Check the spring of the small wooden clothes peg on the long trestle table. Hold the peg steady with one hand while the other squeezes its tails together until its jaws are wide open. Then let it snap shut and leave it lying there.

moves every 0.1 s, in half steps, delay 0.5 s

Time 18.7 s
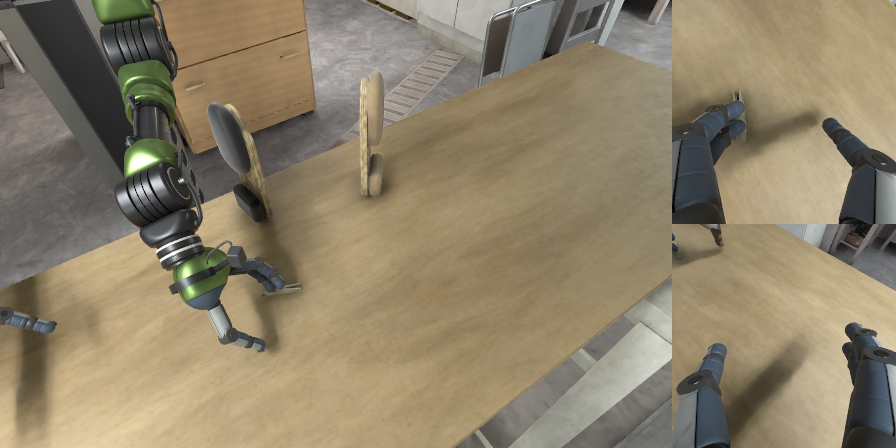C548 R382618294571563468474482405126t500425646i512574647m488574647e309553373 L464632321560580494489500401086t500552645i512449647m488449646e406572423

L499480504t500495500i500504500m500504500
L500478506501502499500t500488500i500511500m500511500
L501486510506502500500t500488500i500511500
L501494513508504500500t500488500i500512500m500511500
L503496514511504500500t500488500i500512500m500512500
L503498514514506500500t500488500i500512500m500512500
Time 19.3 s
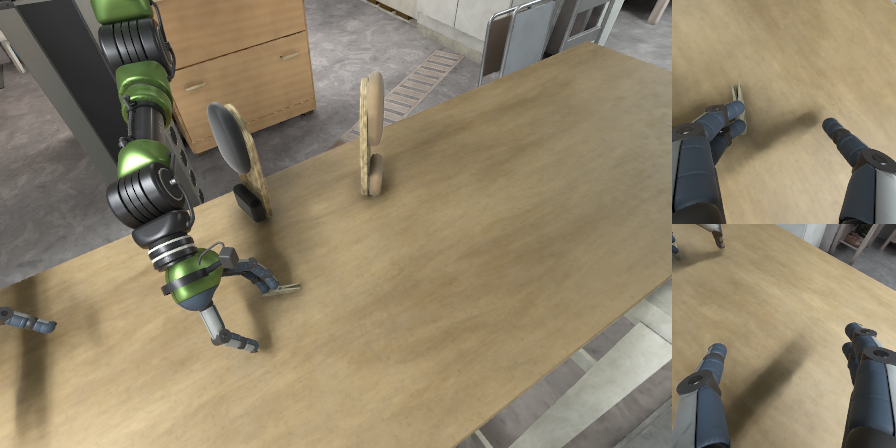C548 R382618294571563468474482405126t500425646i512574647m488574647e309553373 L463632320560580494489501401086t500552645i512449647m488449647e405572423

L503498517516506499500t500488500i500512500m500512500
L503500520517508500500t500488500i500513500m500513500
L503500520517508500500t500488500i500513500m500513500
L504500521517508500500t500497499i500503499m500503499
L504500521517508500500t500493498i500506498m500507498
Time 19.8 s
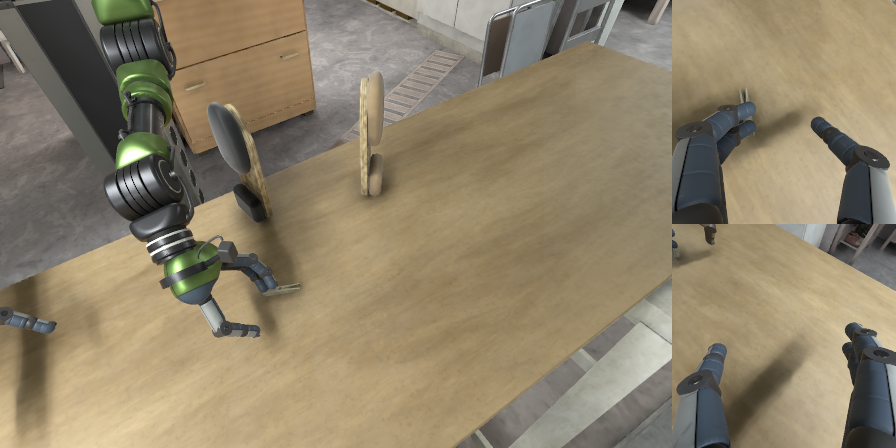C548 R382618294571563468474482405126t500425646i512574647m488574647e309553373 L463629322560580496487504401057t500537645i512463647m488463647e405573424

L504500521517506500500t500499499i500502499m500503499
L504500521517506500500t500494499i500506499m500506499
L503500520517506500500t500491497i500508498m500508498
L503502520517508500500t500500501i500501501m500500501
L503500517516506502500t500500501i500500501m500501500
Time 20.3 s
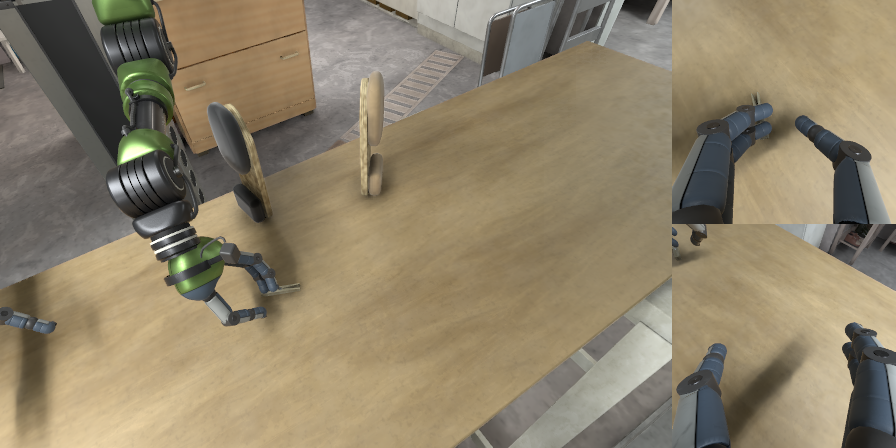C548 R382618294571563468474482405126t500425646i512574647m488574647e309553373 L464629326560580502482516403024t500521645i512480647m488480647e406572424

L503500517514506500500t500505503i500497502m500497502
Lm500498501
hold
Lm500499500
hold
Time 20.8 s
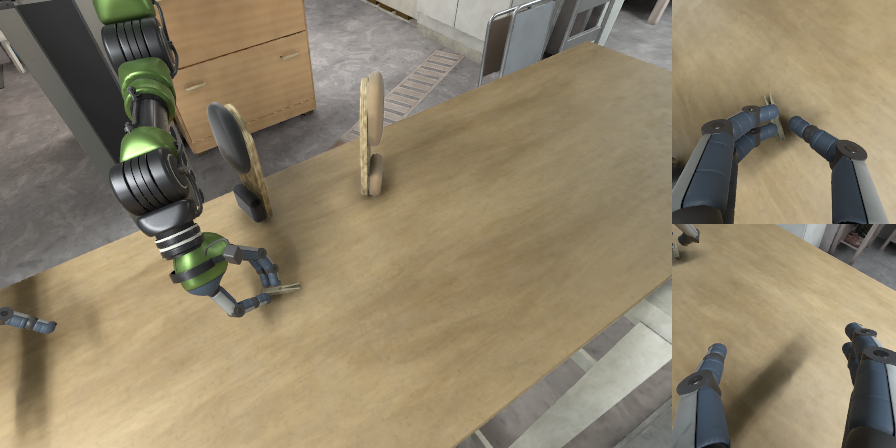C548 R382618294571563468474482405126t500425646i512574647m488574647e309553373 L465630330560579509477528407010t500513643i512486645m488487645e406572423

hold
L500500503503500500500
L501504507506502500500
L503508509506502500500
L501510507
L501512504503500500500
L500512503
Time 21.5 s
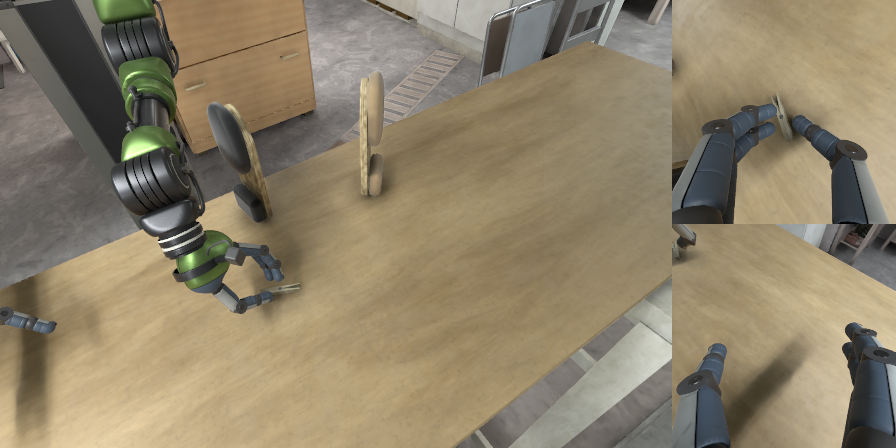C548 R382618294571563468474482405126t500425646i512574647m488574647e309553373 L465630332560579512474534410018t500518646i512484647m488483647e407571422

L499512501
L499508501
L497508503
L497508503
L499498501t500501500
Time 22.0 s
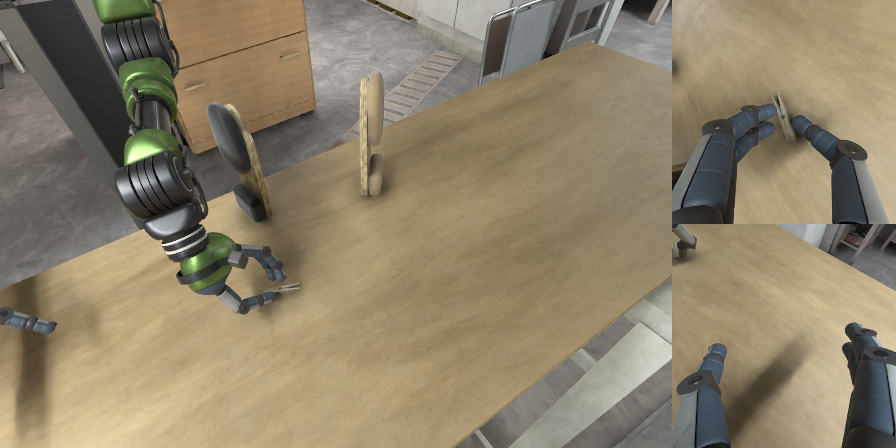C548 R382618294571563468474482405126t500425646i512574647m488574647e309553373 L466632333560579514473537411018t500518646i512484647m488483647e407571422

L499496504
Lt500502500
Lt500502500
L499498501
hold
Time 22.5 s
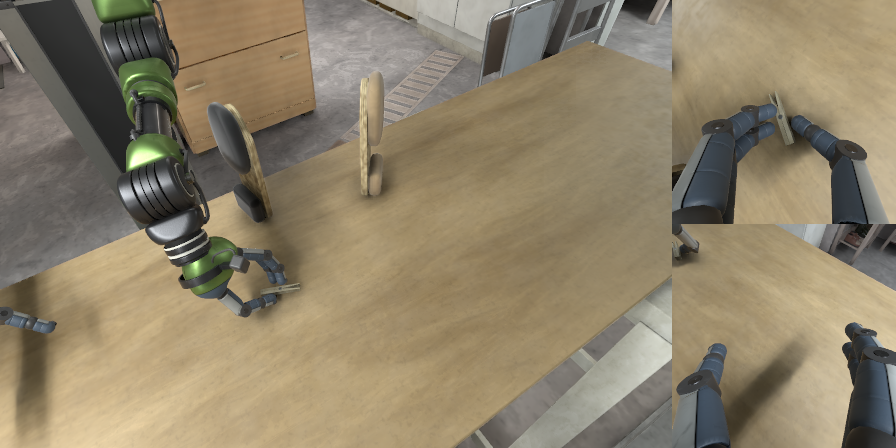C548 R382618295571563468474482405126t500425646i512574647m488574647e309553373 L466634333560578515474537411016t500517645i512484647m488483647e408571421

Lt500499500i500503500m500503500
Lt500496501i500505500m500505500
Li500505500m500505500
Lt500496500i500506500m500505500
Lt500494500i500506500m500505500
Lt500494500i500506500m500505500
L499498504t500495500i500506500m500505500
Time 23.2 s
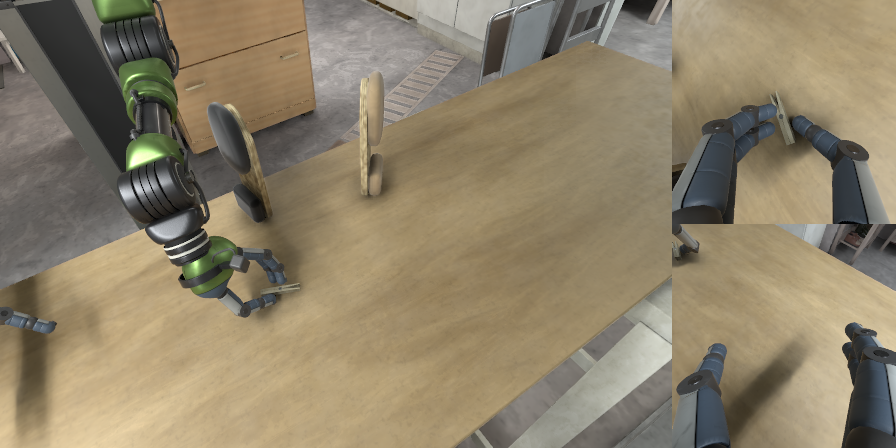C548 R382618294571563468474482405126t500425646i512574647m488574647e309553373 L466634333560578515474537411017t500518645i512484647m488484647e408571421

Lt500494500m500505500
Lt500497499i500502499m500502499
Lt500497498m500503498
Lt500495498i500503499m500506498
hold
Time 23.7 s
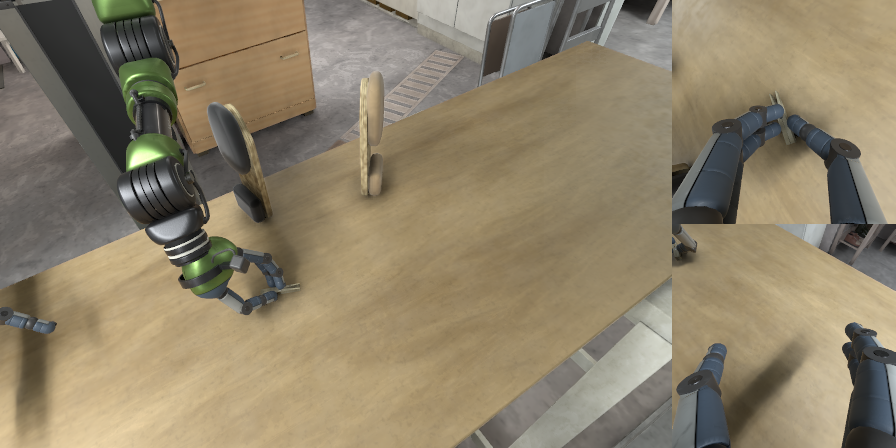C548 R382618294571563468474482405126t500425646i512574647m488574647e309553373 L466634333560578515473537411003t500511646i512492647m488491647e408571421

L499500501
L499502501
hold
hold
L493502501
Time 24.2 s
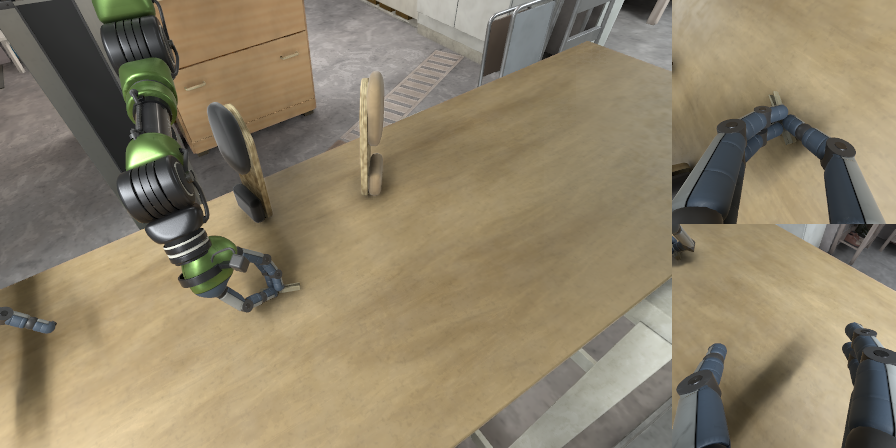C548 R382618294571563468474482405126t500425646i512574647m488574647e309553373 L466634333560578515473537411000t500507645i512496646m488492647e408571421

L484500498
L473500498
L469500500
L476500501
hold
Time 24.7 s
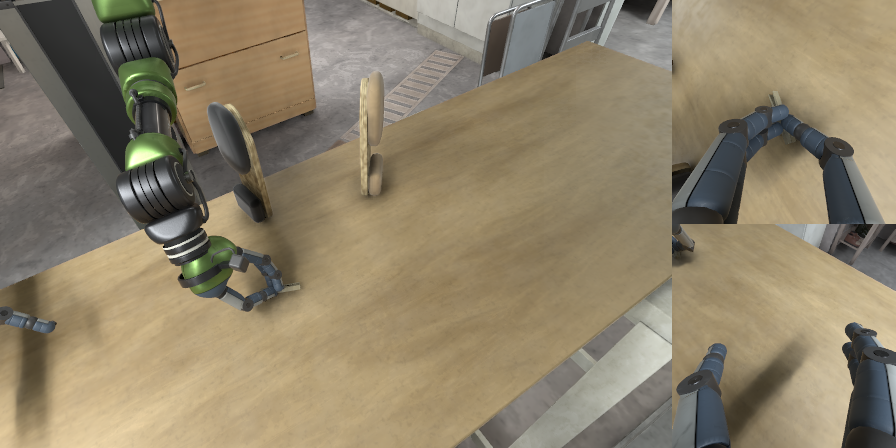C548 R381618295571563468474482405126t500425646i512574647m488574647e309553373 L465634333560578515474537411000t500506645i512496647m488492648e408571421

hold
hold
hold
L483500500
L466500497
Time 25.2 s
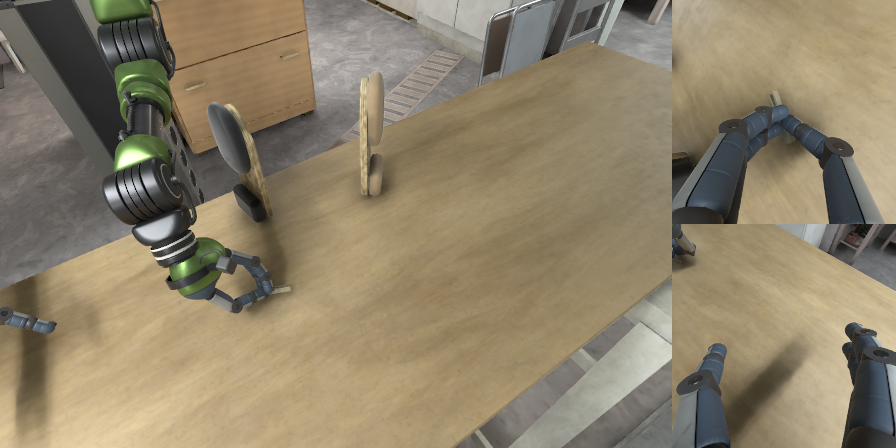C548 R382618294571563468474482405126t500425646i512574647m488574647e309553373 L461634332560578515474537411000t500506645i512496647m488492648e406571422

L448502495
L435500493
L428500492
L424500490
L424500490
L424500493499502501500
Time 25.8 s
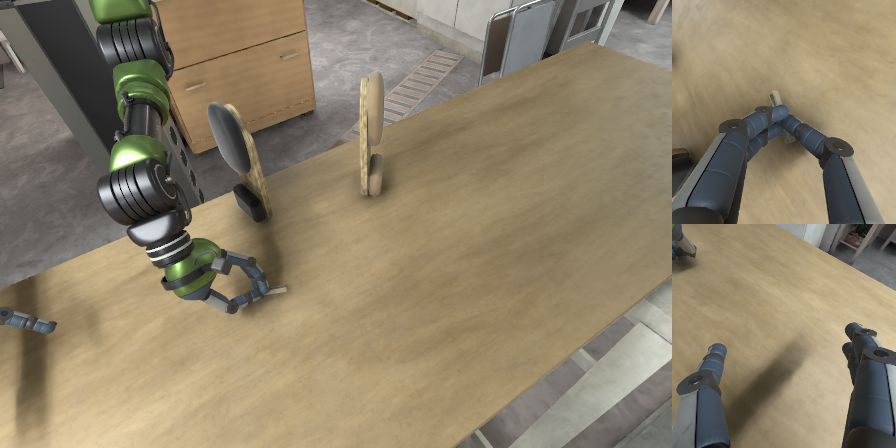C548 R382618294571563468474482405126t500425646i512574647m488574647e309553373 L459634332560578515474537411000t500506645i512496647m488493648e405571422

L425500495499514501500
L428500498500528500500
L436502500500538500500
L445502503500544500500
L452502508499546501500t500498499
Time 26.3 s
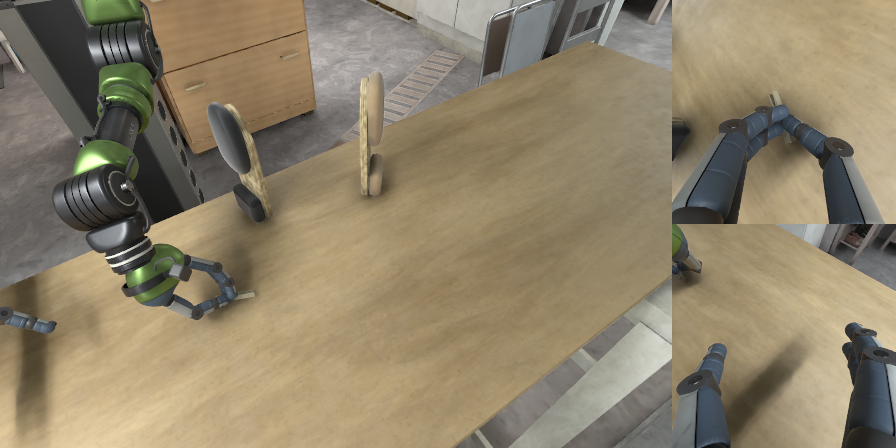C548 R382618294571563468474482405126t500425646i512574647m488574647e309553373 L445634330560578515474537411000t500506645i512496647m488493648e400572422

L456502509500546500500
L459502512500546500500
L462502515500548500500
L464502518500548500500
L464502521501548501500
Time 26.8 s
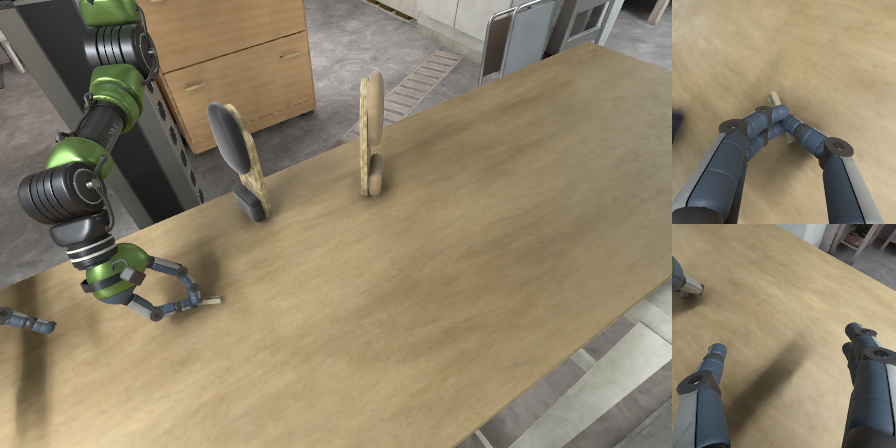C548 R381618294571563468474482405126t500425646i512574647m488574647e309553373 L431633328562578503458537417000t500506645i512496647m488493648e395575427

L469502522501546501500
L470502524499546501500
L470502526499546501500
L470502529500548500500
L471502531501548501500
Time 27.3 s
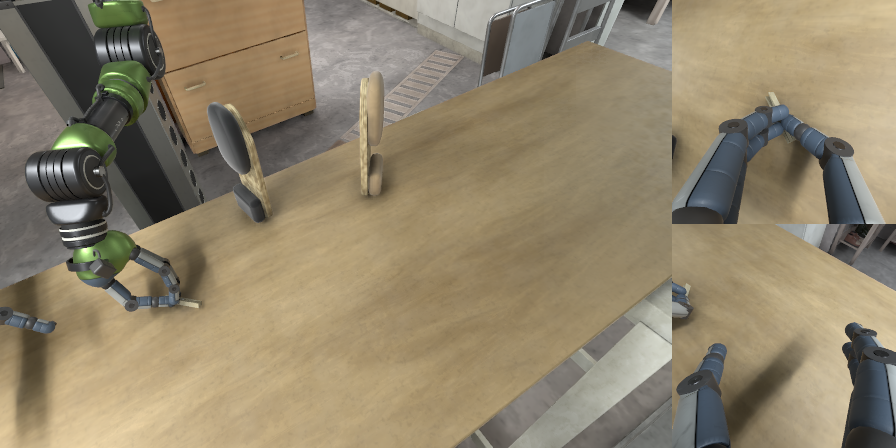C548 R381618294571563468474482405126t500425646i512574647m488574647e309553373 L422633330560578482433537436000t500506645i512496647m488493648e394579438

L473502535501546501500
L474502539500546500500
L472502543500546500500
L474502545500540500500
L478502544501532501500
